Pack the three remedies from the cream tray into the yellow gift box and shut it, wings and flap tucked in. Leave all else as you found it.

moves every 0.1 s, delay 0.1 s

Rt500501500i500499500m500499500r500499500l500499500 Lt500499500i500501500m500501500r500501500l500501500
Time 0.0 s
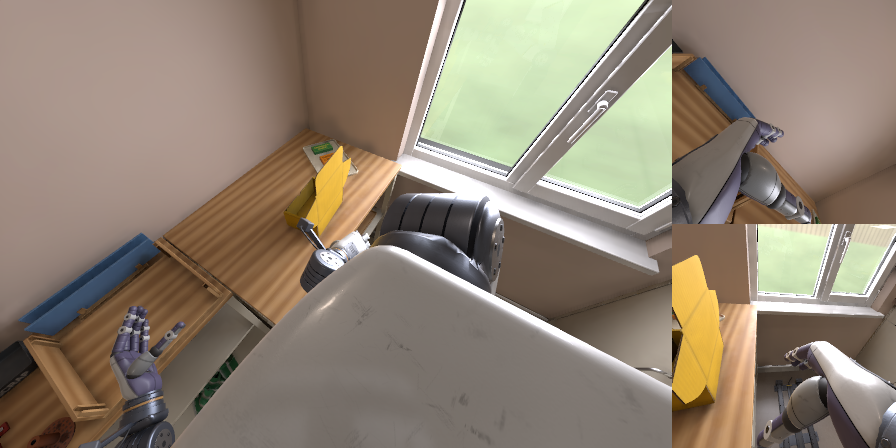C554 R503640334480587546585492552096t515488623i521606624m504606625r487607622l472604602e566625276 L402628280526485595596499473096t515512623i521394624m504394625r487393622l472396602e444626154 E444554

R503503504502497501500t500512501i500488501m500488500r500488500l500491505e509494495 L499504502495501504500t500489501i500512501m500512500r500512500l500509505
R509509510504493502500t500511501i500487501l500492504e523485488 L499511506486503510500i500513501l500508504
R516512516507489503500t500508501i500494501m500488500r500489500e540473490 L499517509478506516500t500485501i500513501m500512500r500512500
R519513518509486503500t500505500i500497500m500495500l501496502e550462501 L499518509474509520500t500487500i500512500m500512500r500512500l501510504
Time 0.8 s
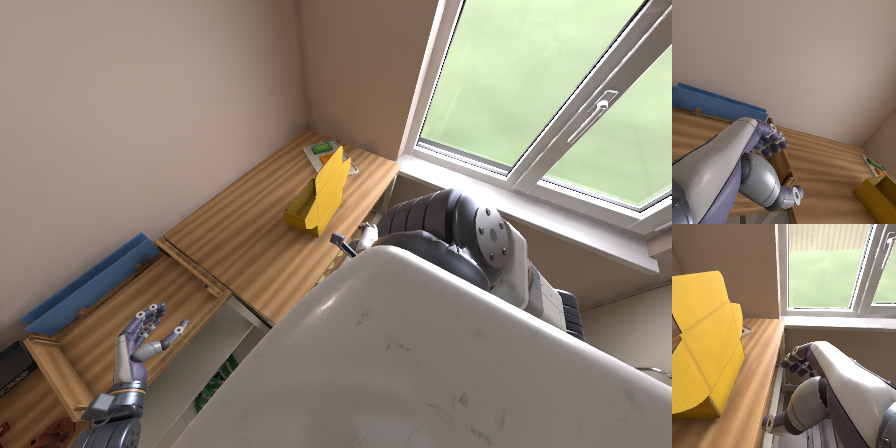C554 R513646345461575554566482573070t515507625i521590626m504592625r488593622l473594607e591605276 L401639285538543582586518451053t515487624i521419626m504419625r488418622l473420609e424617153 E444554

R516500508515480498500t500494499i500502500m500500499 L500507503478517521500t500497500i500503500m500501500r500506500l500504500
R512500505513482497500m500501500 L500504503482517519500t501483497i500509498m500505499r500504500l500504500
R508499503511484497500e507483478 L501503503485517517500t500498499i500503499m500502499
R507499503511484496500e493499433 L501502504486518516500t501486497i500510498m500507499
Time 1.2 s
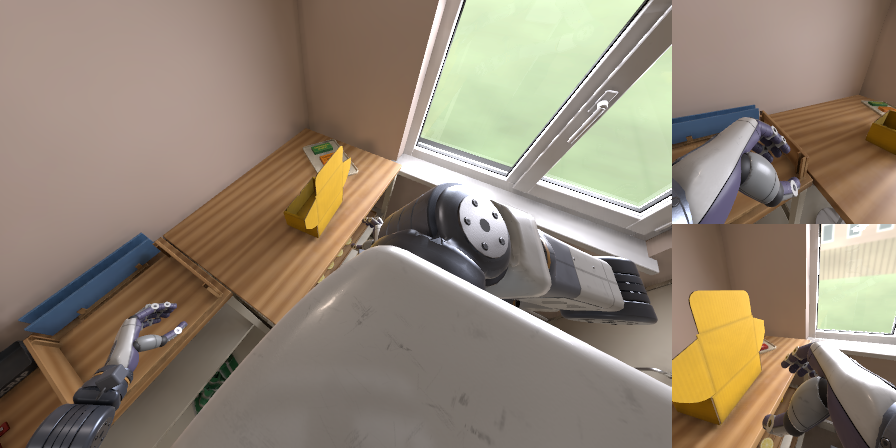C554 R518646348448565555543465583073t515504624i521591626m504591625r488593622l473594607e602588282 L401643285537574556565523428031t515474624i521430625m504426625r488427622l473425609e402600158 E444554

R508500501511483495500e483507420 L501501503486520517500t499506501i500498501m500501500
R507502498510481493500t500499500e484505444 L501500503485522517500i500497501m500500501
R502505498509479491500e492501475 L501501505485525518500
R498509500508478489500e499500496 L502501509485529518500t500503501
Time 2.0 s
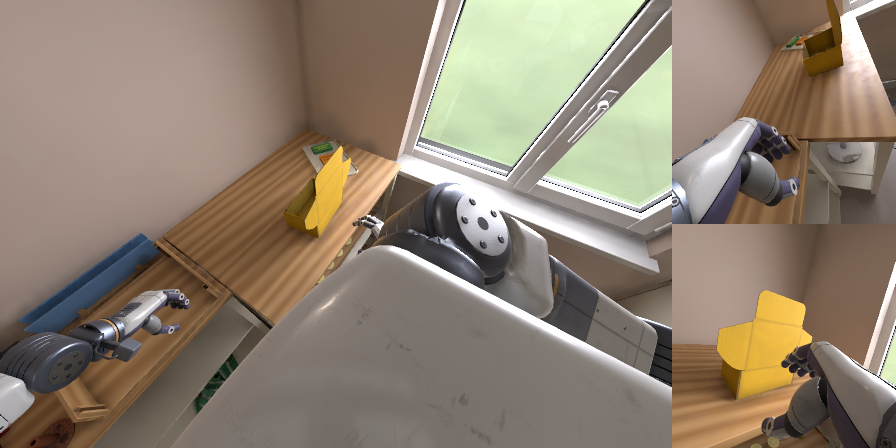C554 R516651347439570537483443580075t515502624i521592626m504592625r488593622l473594607e599588260 L401646287513599501492502400034t515478625i521429625m504429626r488428622l473426609e379562188 E444554

R470506499503492481500e469536475 L500505503488535509500
R471505500502496483500e456542466 L500506503489533506500
R474502499501497486500e451539467 L501505502491528504500
R483502501501500489500e460528476 L500504501494519503500
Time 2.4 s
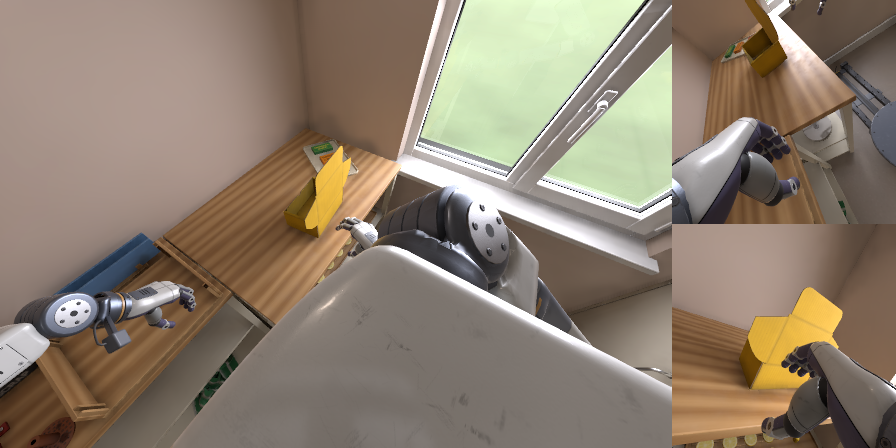C554 R505654347455582534461447576075t515502624i521592626m504592625r488593622l473594607e588601253 L400648288497598483449484415034t515478625i521429625m504429626r488428622l473426609e381561203 E444554

Re478514489 L500502500497510502500
R498500500
hold
hold
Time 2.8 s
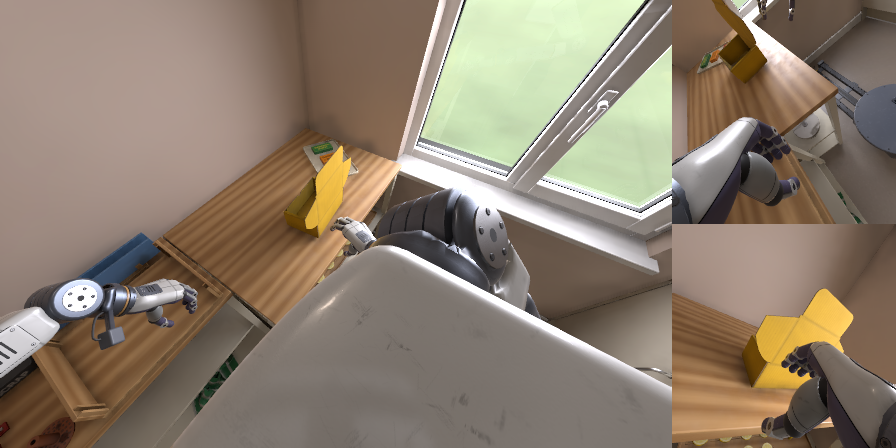C554 R502654347461585535457450575075t515502624i521592626m504592625r488593622l473594607e577608246 L400649288493598479439479423034t515478625i521429625m504429626r488428622l473426609e382562207 E444554

hold
B500497501
L500500500 B500491502
B500483504
B500474506
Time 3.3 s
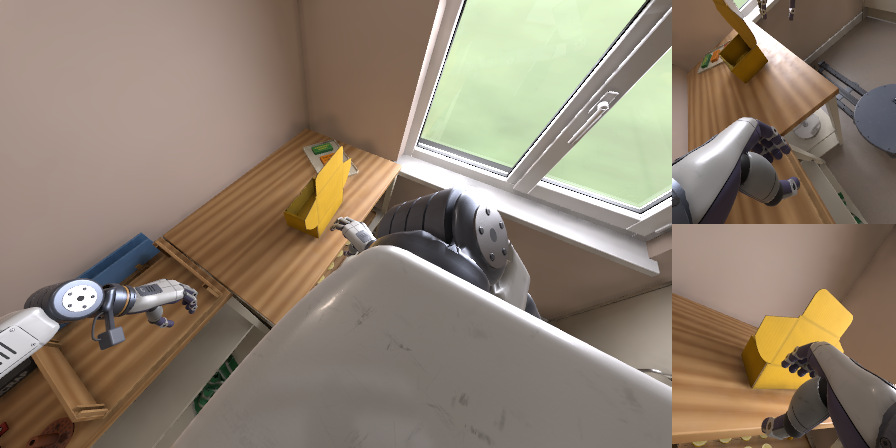C554 R502654347461585535457449575075t515502624i521592626m504592625r488593622l473594607e578608247 L400649288493598480439479423034t515478625i521429625m504429626r488428622l473426609e382562208 E444554

B500466507
B500459509
B500454510
B499448512
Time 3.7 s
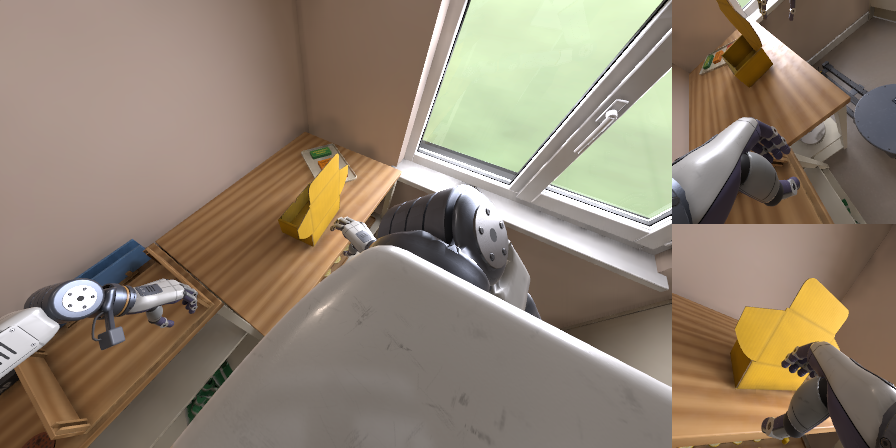C554 R502654347460585535457450575075t515502624i521592626m504592625r488593622l473594607e577608247 L400649288493598480439479423034t515478625i521429625m504429626r488428622l473426609e382562207 E444554

B498443513
B498437514
R501501501 B497434515
B496431516
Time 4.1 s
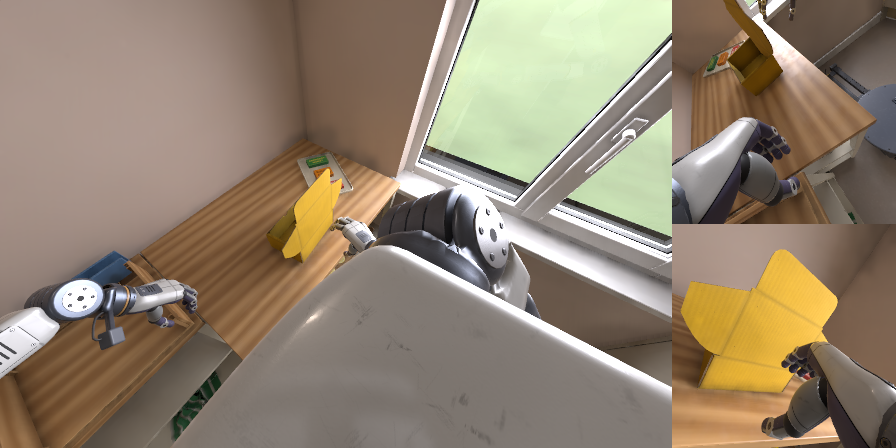C554 R502654347460585535457449575075t515502624i521592626m504592625r488593622l473594607e577608247 L400649288493598480439479423034t515478625i521429625m504429626r488428622l473426609e382562208 E444554

B495429516
B494429516
B494428516
B493429516
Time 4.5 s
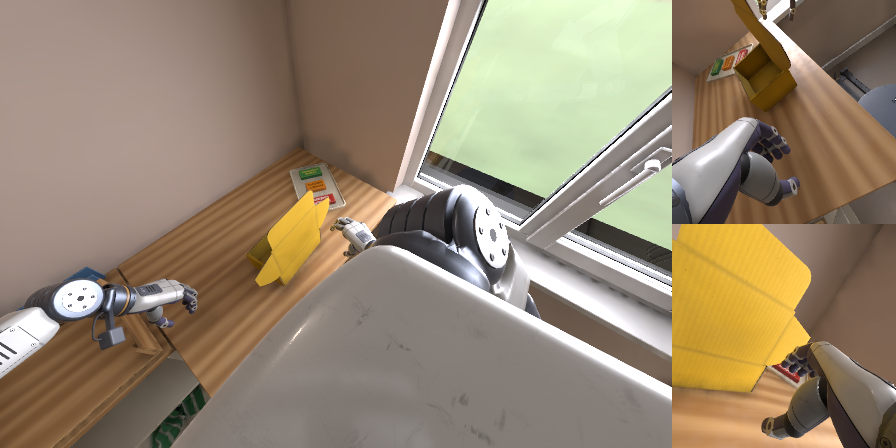C554 R502654347460585535457450575075t515502624i521592626m504592625r488593622l473594607e577608246 L400649288493598479439479423034t515478625i521429625m504429626r488428622l473426609e382562207 E444554

B491431516
B491433515
B491436514
B491441513
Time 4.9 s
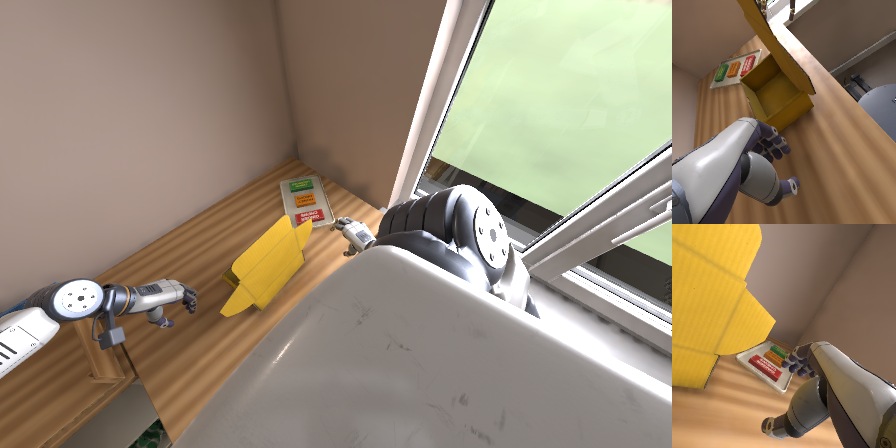C554 R502654347460585535457450575075t515502624i521592626m504592625r488593622l473594607e577608246 L400649288493598479439479423034t515478625i521429625m504429626r488428622l473426609e382562207 E444554

B492446513
B492451512
B492457510
B493464508
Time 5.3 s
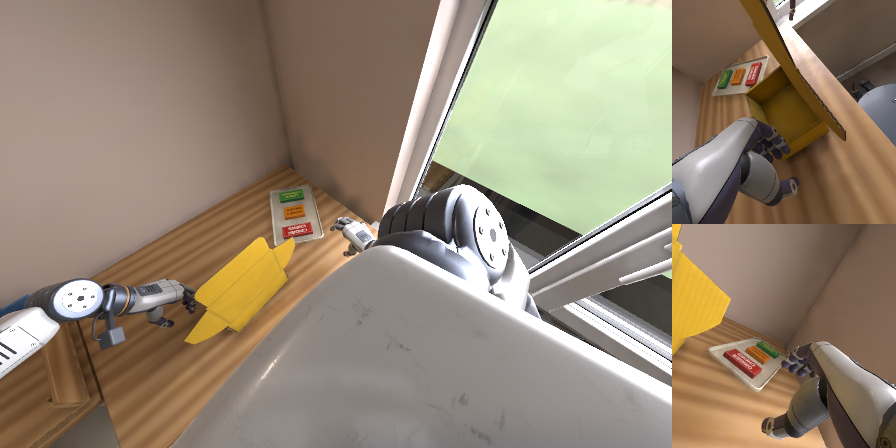C554 R502654347460585534457450575075t515502624i521592626m504592625r488593622l473594607e577608246 L400649287493598479439479423034t515478625i521429625m504429626r488428622l473426609e382562207 E444554

B494472506
B496479505
B497487503
B498494501
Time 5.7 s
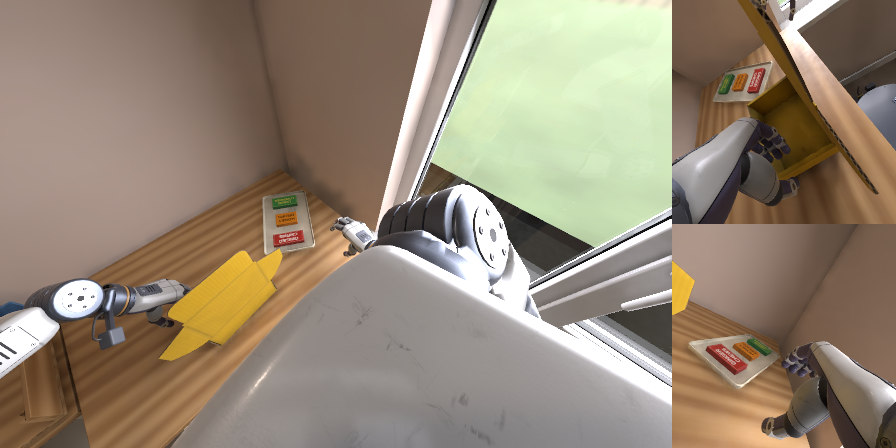C554 R502654347460585535458450575075t515502624i521592626m504592625r488593622l473594607e576608246 L400648288492598479439479423034t515478625i521429625m504429626r488428622l473426609e381562207 E444554

hold
hold
hold
hold
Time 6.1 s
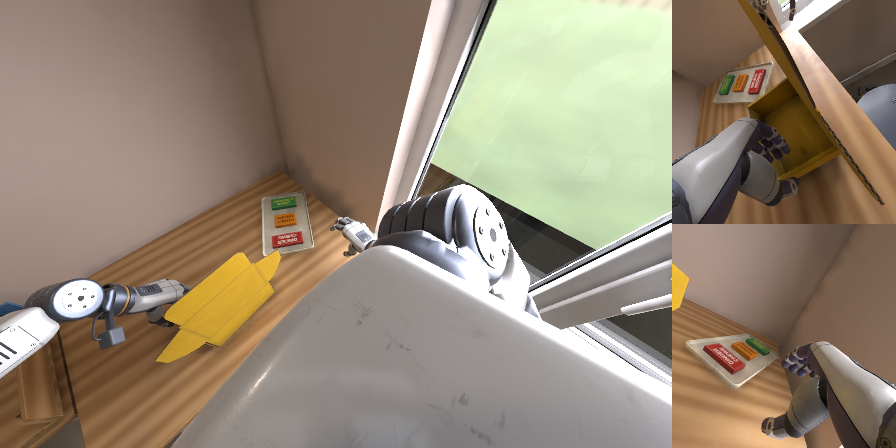C554 R502654347460585535457450575075t515502624i521592626m504592625r488593622l473594607e577608247 L400649288493598479439479423034t515478625i521429625m504429626r488428622l473426609e382562208 E444554

hold
E507500
E529500
E562499
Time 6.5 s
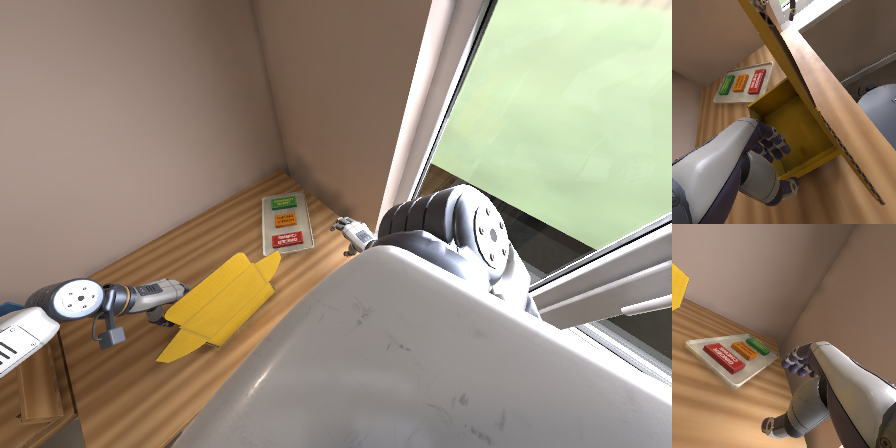C554 R503654347461585535458450575075t515502624i521592626m504592625r488593622l473594607e577608246 L400649288492598479439479424034t515478625i521429625m504429626r488428622l473426609e382562208 E444554

E594498
E613498
E614498
E596498
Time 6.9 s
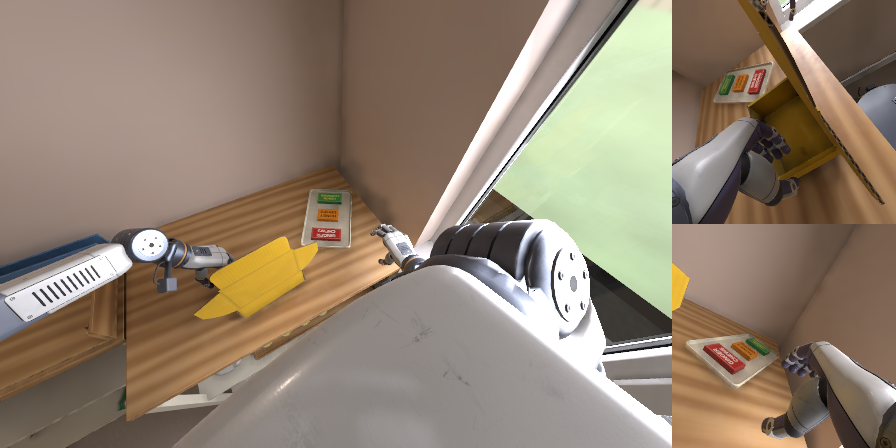C553 R539654340474585546484450585075t515502624i521592626m504592625r488593622l473594607e578608220 L424649317486598483418479447034t515478625i521429625m504429626r488428622l473426609e380562247 E463553

E562499
hold
hold
hold
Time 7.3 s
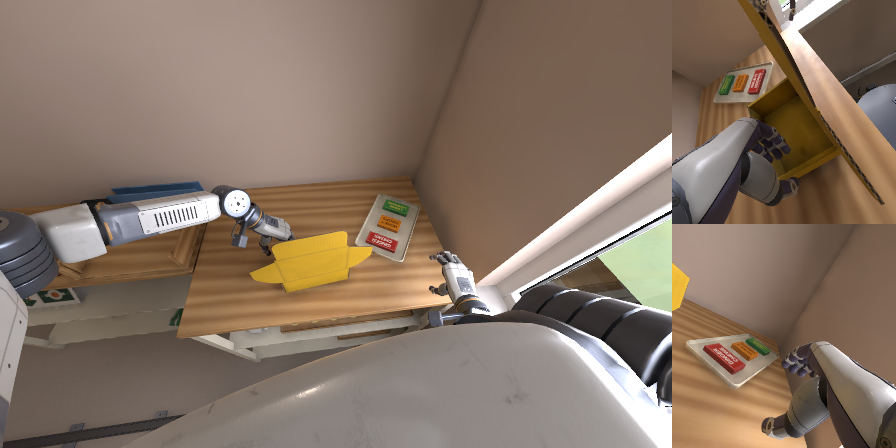C553 R572654321490585552513450585075t515502624i521592626m504592625r488593622l473594607e569608195 L455649337482598488405479477034t515478625i521429625m504429626r488428622l473426609e391562285 E482553

hold
hold
hold
L499512499
L498524498
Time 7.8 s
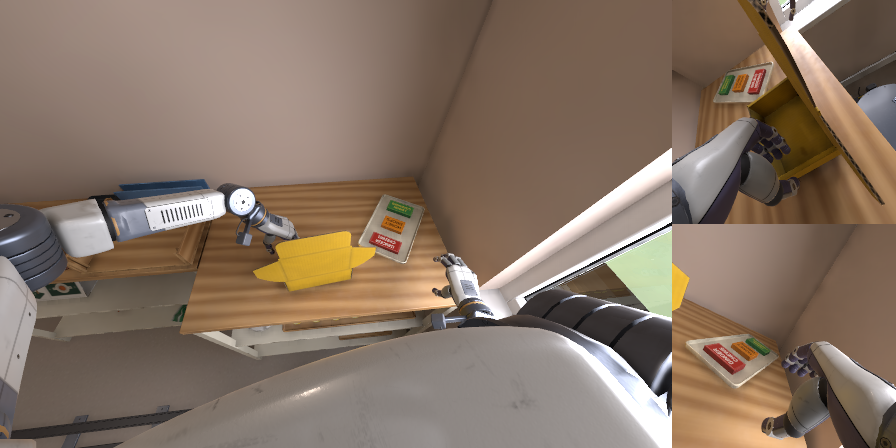C553 R573654320491585552514450585075t515502624i521592626m504592625r488593622l473594607e569609194 L457649337481598489405479478034t515478625i521429625m504429626r488428622l473426609e392562286 E482553

L498534497
L498535499
L499532499e508518501
L500524500
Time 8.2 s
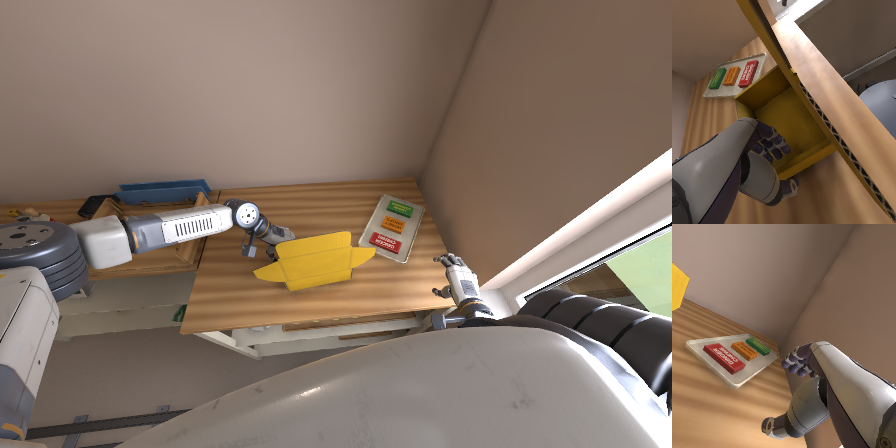C553 R573654320491585552514450585075t515502624i521592626m504592625r488593622l473594607e569608194 L456662336481598488405479478034t515478625i521429625m504429626r488428622l473426609e394570286 E482553

L500514500
hold
hold
hold
hold
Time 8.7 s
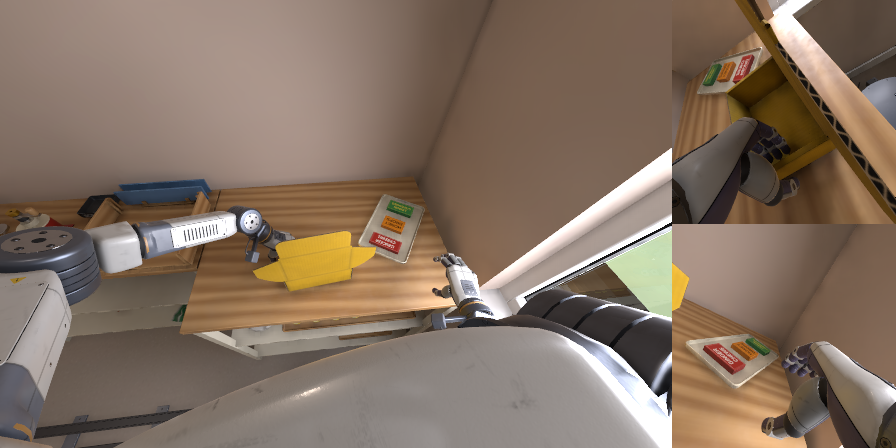C553 R573654320491585552514450585075t515502624i521592626m504592625r488593622l473594607e569608194 L456667337481598489405479478034t515478625i521429625m504429626r488428622l473426609e396574286 E482553

Lt500494500i500505500m500505500r500505500l500505500
hold
Li500505500m500506500r500505500
Lt500495500i500505500m500506500r500505500l500505500
Lt500496500i500505500m500506500r500505500l500505500
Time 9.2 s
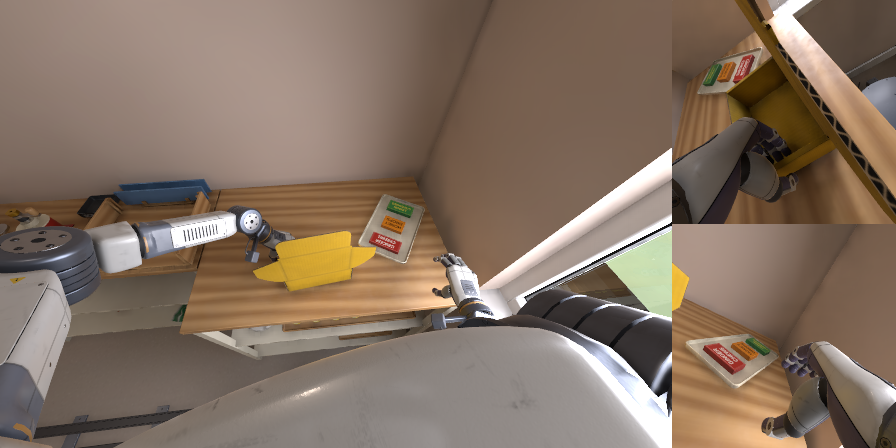C553 R573654320491585552514450585075t515502624i521592626m504592625r488593622l473594607e569608194 L456667337481598489405479478023t515472625i521434625m504434626r488433622l473431609e396574286 E482553

Lt500496500i500505500m500506500r500505500l500505500
Lt500495500i500505500m500506500r500505500l500505500
Lt500495500i500505500m500506500r500505500l500505500
Lt500495500i500505500m500506499r500505500l500506500
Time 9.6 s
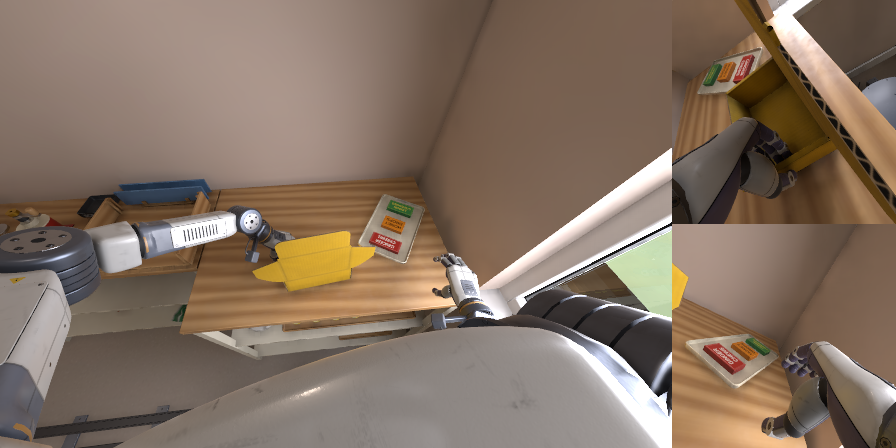C553 R573654320491585552514450585075t515502624i521592626m504592625r488593622l473594607e569608194 L456667337481598489405479478011t515467625i521440626m504441626r488440622l472438609e396574286 E482553

Lt500499500i500506500m500501499r500506500l500506500
Li500506500r500506500l500506500
Lt500493498i500502499m500503499r500506500l500505500
Lt501486496i500504498m500505499r500502499
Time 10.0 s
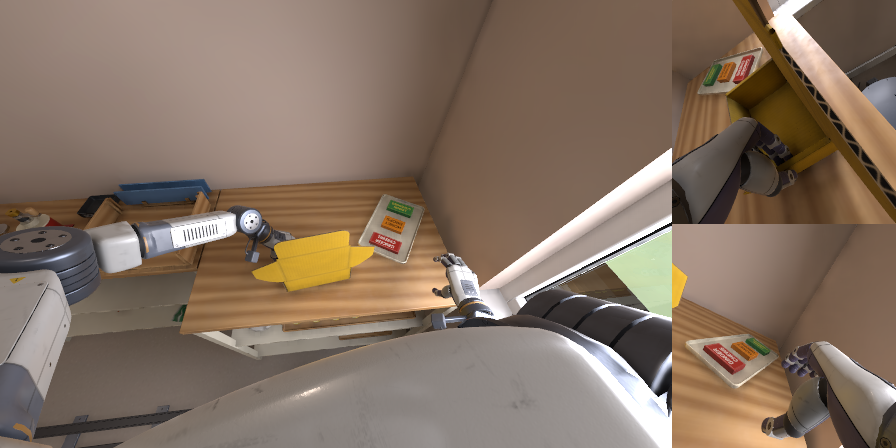C553 R573654320491585552514450585075t515502624i521592626m504592625r488593622l473594607e569608194 L456667337481598489405479478008t515467625i521445626m504443625r487445622l472445610e396574286 E482553

Lt502480493i499505496m500505498r500503499
Lt502482494i499506497
Lt501482494i499507497m500505498l500501500
L500500499500499500500t501484495r501504498
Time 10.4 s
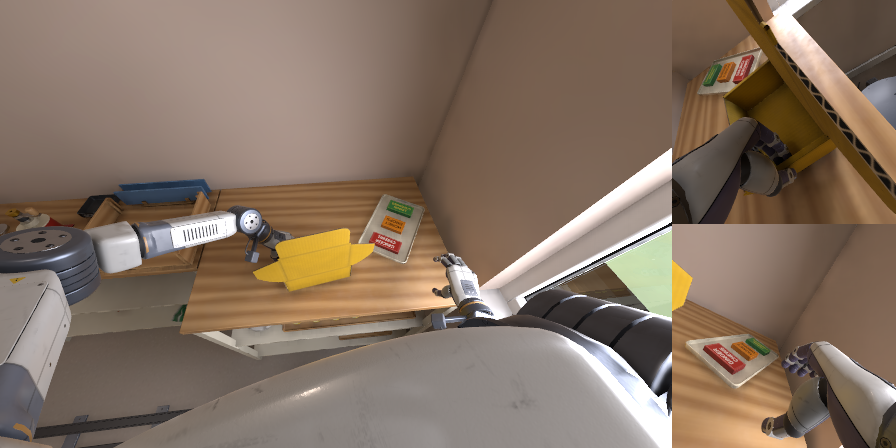C553 R573654320491585552514450585075t515502624i521592626m504592625r488593622l473594607e569608194 L456667337481598489405479478005t515465625i521444625m504444625r487446623l472447609e396574286 E482553

L500500494500493500500
L500500487500485500500m501505498
L500500482500478501500
L502501480500475500500e490479498
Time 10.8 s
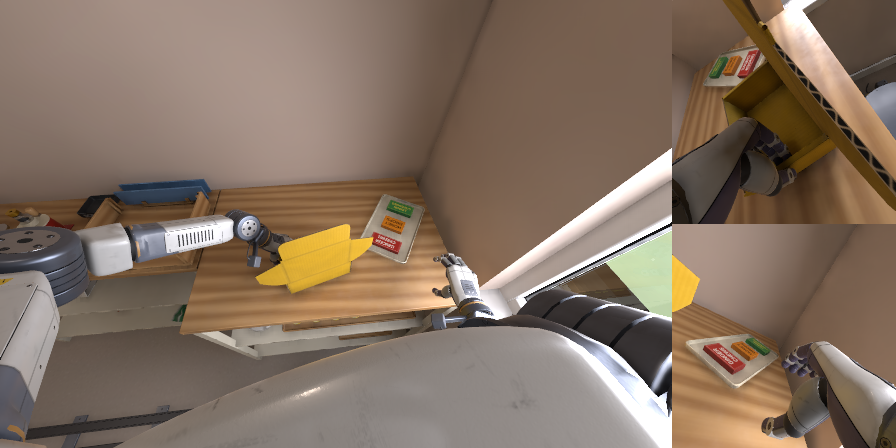C553 R573654320491585552514450585075t515502624i521592626m504592625r488593622l473594607e569608194 L456667333483598486408479466005t515465625i521444625m504445625r487446622l472448609e393572285 E482553

L504501479500475500500e492483498
L506501479499474500500e489498491
L507501481499474500500e487510486
L508501483500474500500
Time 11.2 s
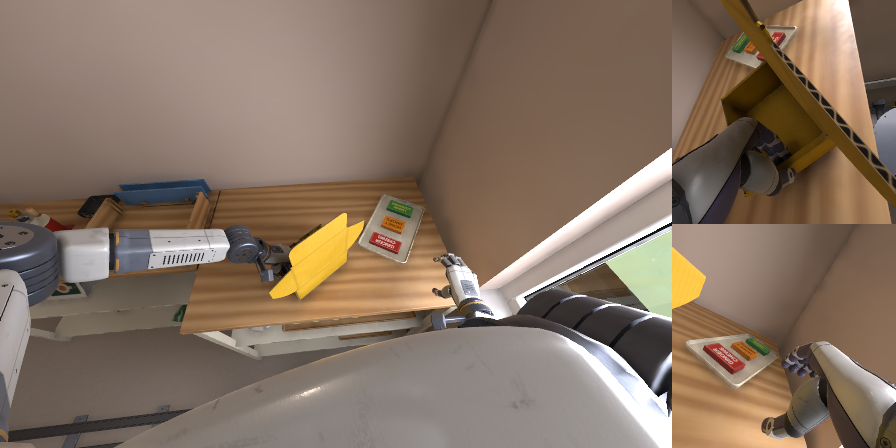C553 R573654320491585552514450585075t515502624i521592626m504592625r488593622l473594607e569608194 L458667325488598481426479436005t515465625i521444625m504445625r487446622l472448609e389567283 E482553

L510500484500474500500
L511501486500473500500
L512501489500473500500
L513500490500473500500
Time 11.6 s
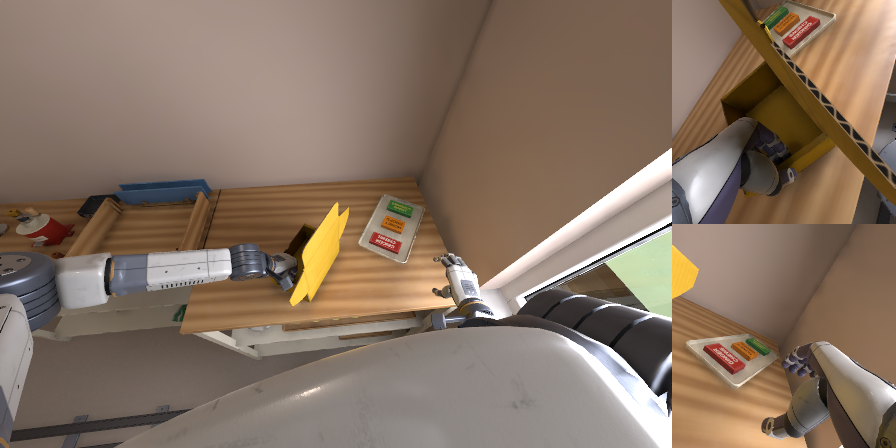C553 R573654320491585552514450585075t515502624i521592626m504592625r488593622l473594607e569608194 L462667318496598479453479414005t515465625i521444625m504445625r487447622l472448609e386575277 E482553

L514500492500474500500
L515500493500474500500e512522499
L516501495500474500500
L517500497500474500500t500483494i500507498m500505498r500502499
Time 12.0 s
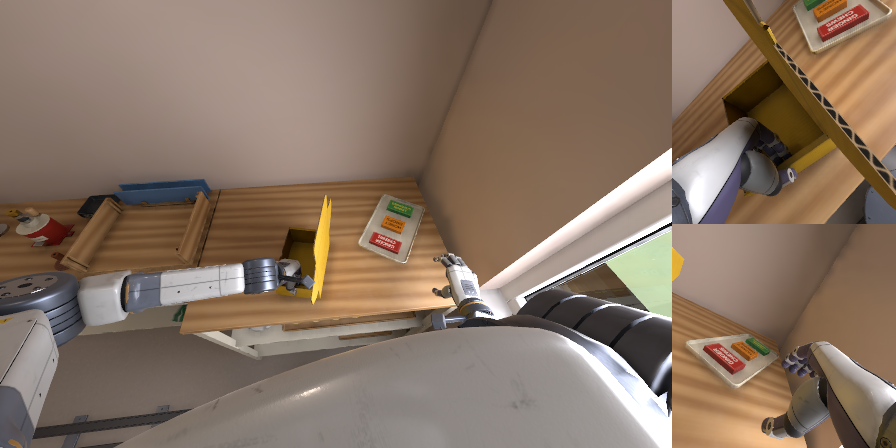C553 R573654320491585552514450585075t515502624i521592626m504592625r488593622l473594607e569608194 L468667315504598479487479403005t516465625i521444625m504445625r487447622l472448609e388586274 E482553

L516500499500474500500
L516501501500474500500e524519506
L516501503500475500500
L516501505499475500500
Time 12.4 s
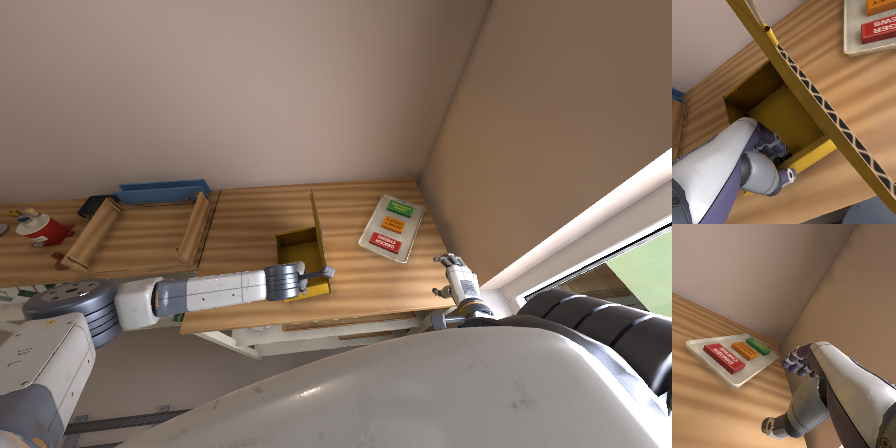C553 R573654320491585552514450585075t515502624i521592626m504592625r488593622l473594607e569609194 L475667315512598482522480405005t515465625i521444625m504445625r487446622l472448609e396594275 E482553

L515501507499474500500
L514500509500474500500
L513500511500474500500e529513508
L512501513500475500500e530509509
